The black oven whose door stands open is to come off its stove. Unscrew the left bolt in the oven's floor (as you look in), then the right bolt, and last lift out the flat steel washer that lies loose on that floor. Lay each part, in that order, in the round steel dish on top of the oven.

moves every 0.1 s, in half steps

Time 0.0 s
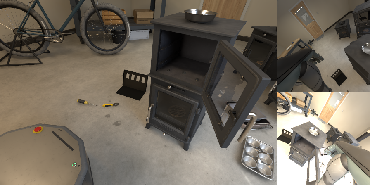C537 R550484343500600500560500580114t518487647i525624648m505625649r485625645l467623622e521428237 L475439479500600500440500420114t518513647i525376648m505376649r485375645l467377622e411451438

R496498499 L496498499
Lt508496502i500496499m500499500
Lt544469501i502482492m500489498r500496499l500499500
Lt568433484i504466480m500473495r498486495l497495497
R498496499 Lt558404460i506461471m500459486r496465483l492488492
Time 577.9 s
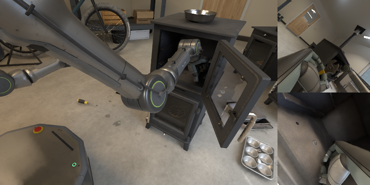C537 R583602423540591489541493591008t520537628i521572630m507552578r488550569l473549562e504562335 L463580440580500440441518421004t520461629i522432630m508447574r488448566l474450560e351590386

Rt500501500m500500507r500498507l501499503
Rm500500507l502497504
Rm500499504r500499506l501498504
Rm500500503r500500503
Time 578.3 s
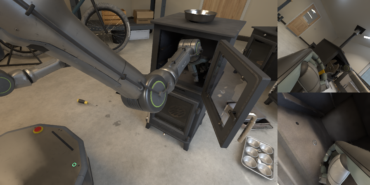C537 R583602423540591489541493591007t520537628i521574630m507552587r488548576l475546568e504562335 L463580440580500440441518421004t520461629i522432630m508447574r488448566l474450560e351590386

Rm500500502r500500502
Rl500501501
Rl500501501
R498500499l500501501
R501506496498500499500
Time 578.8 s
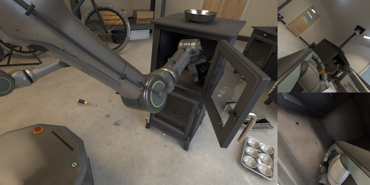C537 R583603423540591489541493591007t520538628i521574630m507551588r488548578l474546570e504562335 L463580440580500440441518421004t520461629i522432630m508447574r488448566l474450560e351590386

R503512493497500501500
hold
R501504496
hold
hold
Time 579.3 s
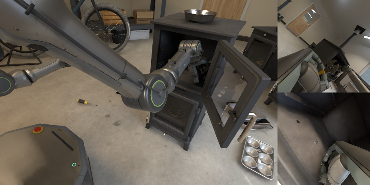C537 R583604422539591489541494591006t520538627i521574630m507551588r488548578l474547571e505562335 L463580439580500440441518421004t520461629i522432630m508447574r488448566l474450560e351590386

hold
Rt500502501i500496500
Rt500503501i500495500
Ri500495500
Rt501498500i501495500
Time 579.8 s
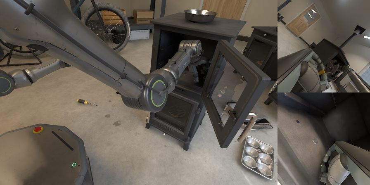C537 R583604422539591489541494591003t520540628i521570630m507551588r488548578l474547571e505562335 L463580439580500440441518421004t520461629i522432630m508447574r488448566l474450560e351590386

Rt501500499i500499499
Rt501503498i501497498m500500498r500500498l501500499
Rt501507498i501495497m500500496r500500496l501501497
Ri501494497
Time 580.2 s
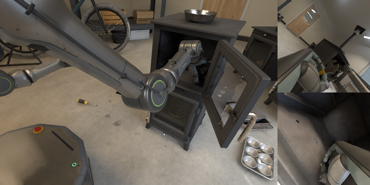C537 R584604422539591489541494591003t520540627i522570629m507552585r488548576l475547568e505562335 L463580440580500440441518421004t520461629i522432630m508447574r488448566l474450560e351590386

Rt501507498i501493497m500500496r500500496l501501497
Rm500500496r500500497l501500497
Rm500500496r500500497
Rm500500496r500501497l500500497
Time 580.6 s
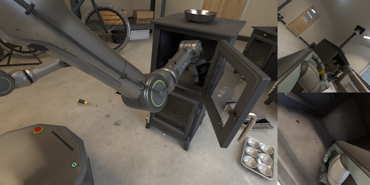C537 R583604422539591489541494591003t520540628i522570630m508552580r489548572l475547565e505562335 L463580440580500440441518421004t520461629i522432630m508447574r488448566l474450560e351590386

hold
Rm500500496r500501497l500500497
hold
Rm500501497r499501497l500501498
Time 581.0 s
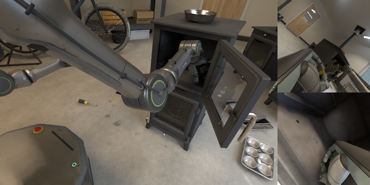C537 R583604422539591489541494591003t520540628i522570630m508552576r488549568l475548562e505562335 L463580439580500440441518421004t520461629i522432630m508447574r488448566l474450560e351590386

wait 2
Ri501494497m500500501r500500501l500500501
Rt500499499i500502499m500499503r500499502l500499502 Lt505476486i506524482
Rt500497500i500505500m500499504r500499503l501499503
Rr500499503
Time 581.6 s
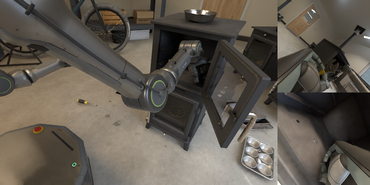C537 R583604422539591488541494591004t520540626i522571629m508552578r488548569l474548563e505562335 L463580440580500440441518421004t522462629i522433630m508447574r488448566l474450560e351590386

Rt501497501m500500503r500500503l501500502
Ri499502501l500500502
Rt502498501m500500502r500500502
Rt502500500i500498500m500500502
Rt501505499i501493499r500500502l501500501
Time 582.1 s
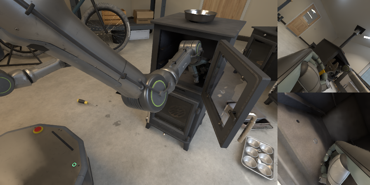C537 R583604422539591489541494591007t521538627i521574629m507551581r488548573l474548566e505562335 L463580439580500440441518421004t522462629i522433630m508447574r488448566l474450560e351590386

Rt501509498i502489497
Rt499509498i502490497m500500501
Rl500500501
Rt498509497
Rt498509497i502491496
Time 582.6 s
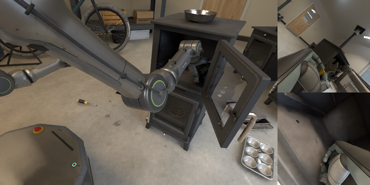C537 R583604422539591489541494591003t519540628i522570630m508551583r488548575l474547567e505562335 L463580439580500440441518421004t522462629i522433630m508447574r488448566l474450560e351590386

Rt497510496i503491496
Rt497510496i503490496m500500501r500499501
Rt497511496i503490496
Rt499512496i502489496
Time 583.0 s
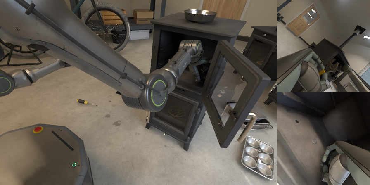C537 R584603422539591489541494591000t513544627i527568630m507551584r488548575l474547567e505561335 L463580440580500440441518421004t522462629i522433630m508447574r488448566l474450560e351590386

Rt500509497
Rt498500500i503498500 Lt502476486
Rt497497500i504501501
Rt496495500i505503501
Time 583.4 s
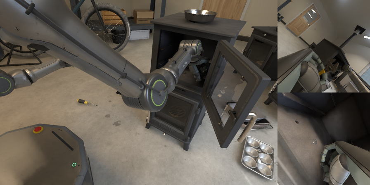C537 R584603422539591489541494591000t510543628i531566628m507551584r488547575l474547567e505561335 L463580440580500440441518421004t522462629i522433630m508447574r488448566l474450560e351590386

Rt498495500i502505501
Rt503495500i497507501
Rt510496500i492508502
R499504497t512497500i490507502
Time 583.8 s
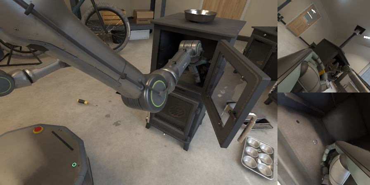C537 R583604422539591489541494591006t515537628i526572628m507551584r488547575l474547567e505562335 L463580439580500440441518421004t522462629i522433630m508447574r488448566l474450560e351590386

Rt509499500i493503502
Rt504503499i497497500
Rt503508498i501491498
Rt502510497i502489497
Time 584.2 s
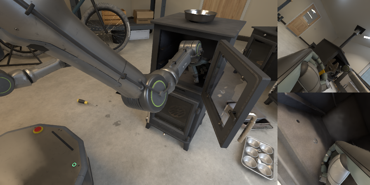C537 R583604422539591489541494591003t521540627i522571629m508551584r488547575l474547567e505562335 L463580440580500440441518421004t522462629i522433630m508447574r488448566l474450560e351590386

Rt499508498
Ri501491497
Rt498509497i502491496
Rt497509497i503491496
Rt497510496i504490496
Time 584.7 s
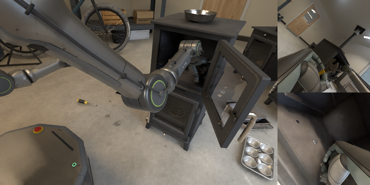C537 R584604422539591489541494591003t519540628i523570630m508551584r488547575l474547567e505562335 L463580440580500440441518421004t522462629i522433630m508447574r488448566l474450560e351590386

Rt497511496i503490496
Rt498512496i502489496
Rt499510497i501490496
Ri500490496
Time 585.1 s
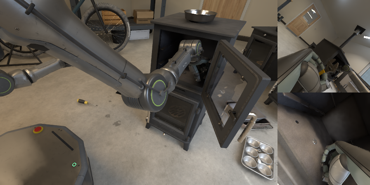C537 R584603422539591489541493591000t513544628i529567630m508551584r488547575l474547567e505562335 L463580440580500440441518421004t522462629i522433630m508447574r488448566l474450560e351590386

Rt501506497i499494497
R498506495t499500499i502501501
Rt496496500i504504502
Rt497495500i504505502
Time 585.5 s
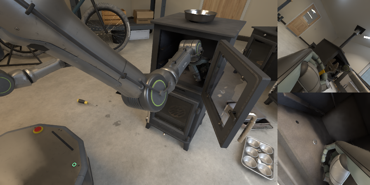C537 R583603422539591489541494591000t510544627i531565628m508551584r488547575l474547567e505562335 L463580440580500440441518421004t522462629i522433630m508447574r488448566l474450560e351590386

Rt501494500i499507502
Rt507495500i494508502
Rt511496500i492508502
Rt499500500i500499500
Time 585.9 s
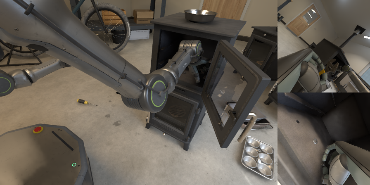C537 R583604422539591489541494591006t515537628i526572628m508551584r488547575l474547567e505562335 L463580439580500440441518421004t522462629i522433630m508447574r488448566l474450560e351590386

Rt501500501i500501501m500500502r500500501
Rt504499500i496504501m500500505r500500502l500499503
Rt507498500i494506502r500500502l501499503
R498500499i495505502r500500502l500500502
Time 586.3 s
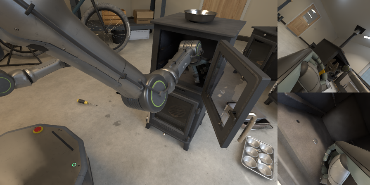C537 R583604422539591489541494591008t519537627i523575629m508551588r488547577l474547570e505562335 L463580439580500440441518421004t522462629i522433630m508447574r488448566l474450560e351590386

R496498500t503498501i497503502l500500501
R495496502i497502501l500500501
hold
hold
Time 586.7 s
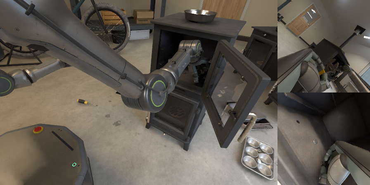C537 R583604422539591488541494591010t521536628i520577630m508551589r488547578l474547571e505562335 L463580439580500440441518421004t522462629i522433630m508447574r488448566l474450560e351590386

Ri500499499
hold
Rt501499501 Lt501476486
Ri500499500
hold
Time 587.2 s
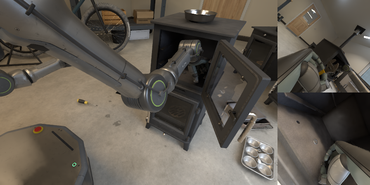C537 R583604422539591488541494591010t521536628i521577630m508551589r488547578l474547571e505562335 L463580440580500440441518421004t521461629i522432630m508447574r488448566l474450560e351590386

R498496499
Rt501499501
hold
hold
Rt500502500i500497500
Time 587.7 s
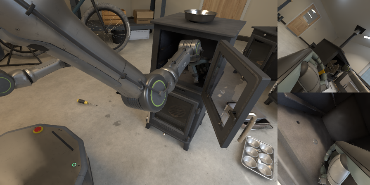C537 R583603422539591488541494591011t521535628i521576630m508551589r488547578l474547571e505562335 L463580440580500440441518421004t520461629i522432631m508447574r488448566l474450560e351590386

Rt500504500i501495500
Ri501495500
Rt500503500i501495500
R498496499i500495500
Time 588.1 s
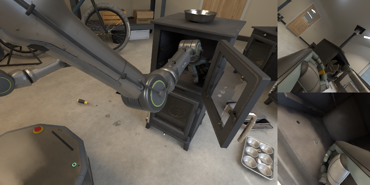C537 R583604422539591488541494591004t521539628i522571630m508551589r488547578l474547571e505562335 L463580440580500440441518421004t520461629i522432631m508447574r488448566l474450560e351590386

Rt499502500i500495500
Rt500498499i500499499
Rt500501498i501496497m500500498r500501499l501500498
Rt500502498m500500496r500500497l501500497
Rt500504499i501494498r500500496
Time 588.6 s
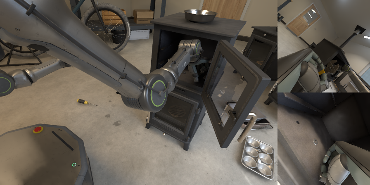C537 R583603422539591488541494591002t521540627i522568629m508551586r488548576l475547569e505562335 L463580440580500440441517421004t520461629i522432631m508447574r488448566l474450560e351590386

Rm500500496l501500497
Ri500496499m500500496r500500497l500500497
Rr500501497
Ri501495498m500501497l500501498
Rt501504498i501495497m500501497r500501498l500501498
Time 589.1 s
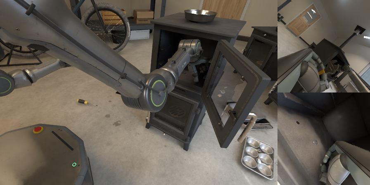C537 R583603422539591488541494591002t521541627i522568630m508552580r489548572l475547565e505562335 L463580440580500440441518421004t520461629i522432631m508447574r488448566l474450560e351590386

Ri501494497m500501497r500501497
Rt501506498i502492497m500501497l500501498
Rm500501497r499501497l500501498
Rt501507497l500501498
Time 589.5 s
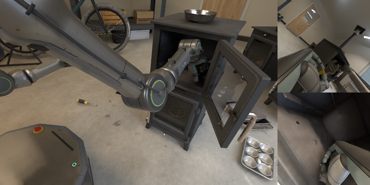C537 R583603422539591488541494591002t521541628i523567630m508553576r488549569l474549562e505562335 L463580439580500440441518421004t520461629i522432631m508447574r488448566l474450560e351590386

Rm500500498r500501498l500501498
hold
Ri500492496r500502499
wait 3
Rt501505498i501496498m500500501r500500501l500500501
Rt500498500i500503500m500500502r500499502l500499502
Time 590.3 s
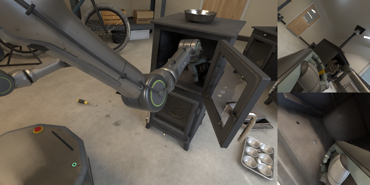C537 R583603422539591488541494591002t521541628i522568630m508553575r488551567l474549561e505562335 L463580440580500440441518421004t520461629i522432631m508447574r488448566l474450560e351590386

Rt500496500i500505500m500500503r500499503
Rm500500503r500499503l501499502
Rt501497500i499502500m500500503l501500502
Rm500500503r500500502l501500502
Rt501500500
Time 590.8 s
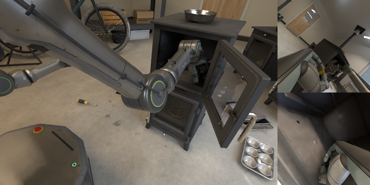C537 R583604422539591488541494591008t521537628i521572630m508553580r488550571l474548565e505562335 L463580439580500440441518421004t520461629i522432631m508447574r488448566l474450560e351590386

Rt501503499i501497499r500500502l500500501
Rt500508498i501492498m500500501l500500501
Rt501511497i502489497
Rt499509498i502489497m500500501
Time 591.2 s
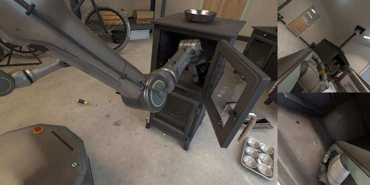C537 R583603422539591488541494591002t522541627i522569630m508553581r488550573l474548566e505562335 L463580440580500440441518421004t520461629i522432631m508447574r488448566l474450560e351590386

Rt498508497m500500501l500500501
Rm500500501r500500501
Rt498509496i502491496
Rt497510496m500500501
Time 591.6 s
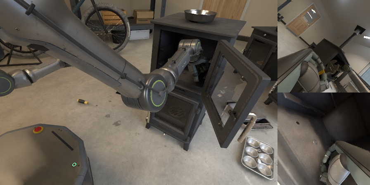C537 R583603422539591489541494591001t519541628i524567630m508553582r488550574l474548567e505562335 L463580440580500440441518421004t520461629i522432631m508447574r488448566l474450560e351590386

Rt497511496i503491496
Rt497511496i502490496
Rt499511496i502490496
Rt500511496
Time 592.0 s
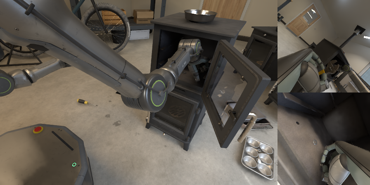C537 R583603422539591489541494591000t514543629i530564630m508553583r488550574l474548567e505562335 L463580439580500440441518421004t520461629i522432631m508447574r488448566l474450560e351590386

Rt496502499i502498500
Rt495500499i502502500
Rt495498499i502504500
Rt498496500i501505501
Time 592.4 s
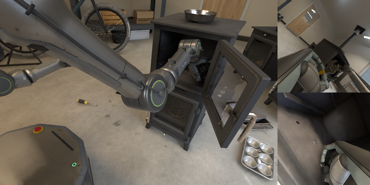C537 R583603422539591488541494591000t508543628i532565628m508553583r488550574l474548567e505562335 L463580439580500440441518421004t520461629i522432631m508447574r488448566l474450560e351590386

Rt505495500i497507501
Rt511495500i492507502
Rt512496500i490505501
Rt508499499i494500500
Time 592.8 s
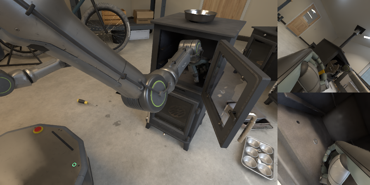C537 R583604422539591488541494591007t520537628i523572630m508553583r488550574l474548567e505562335 L463580440580500440441518421004t520461629i522432631m508447574r488448566l474450560e351590386

Rt503505499i498494499
Rt501510497i501490497
Rt501511498i502489497 Lt504476487
Rt499508497i502490496
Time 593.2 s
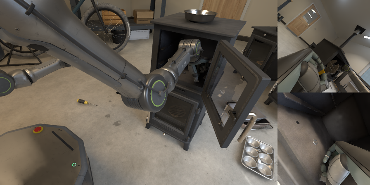C537 R583603422539591489541494591002t522541628i522568630m508553583r488550574l474548567e505562335 L463580440580500440441518421004t520461629i522432631m508447574r488448566l474450560e351590386

Rt498508497
Rt497509496i502491495
hold
Rt497510496i503490496
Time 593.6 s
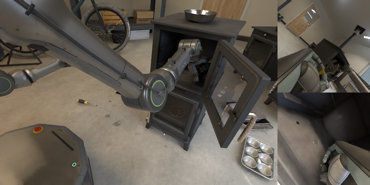C537 R583603422539591489541494591001t519541628i524567630m508553583r488550574l474548567e505562335 L463580440580500440441518421004t520461629i522432631m508447574r488448566l474450560e351590386

Rt497511496
Rt498512496i502490496
Rt499511496i500490496
Rt501511496
